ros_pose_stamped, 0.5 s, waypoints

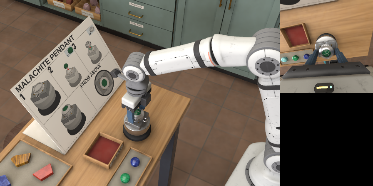R 528 141 106, 0 0 -100, 7 -100 0, 60. Camera 105 712 1039, 38 -53 -76, -81 -59 0
pose: {position: {x: 0.5285, y: 0.1410, z: 0.1062}, orientation: {x: -0.999, y: -0.035, z: -0.002, w: 0.001}}
gripper: {position: 0.0596}

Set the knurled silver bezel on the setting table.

pose: {position: {x: 0.5288, y: 0.1410, z: 0.1066}, orientation: {x: -0.927, y: 0.375, z: -0.002, w: 0.000}}
